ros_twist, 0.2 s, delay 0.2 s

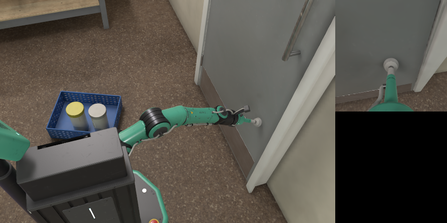R 160 -782 479, 0 -84 -54, -99 8 -12, 40. Camera -516 -104 1684, 57 -19 -80, -30 -95 2

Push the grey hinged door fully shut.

twist: {linear: {x: 0.000, y: 0.038, z: 0.019}, angular: {x: 0.00, y: 0.00, z: 0.00}}
gripper: {position: 0.040}
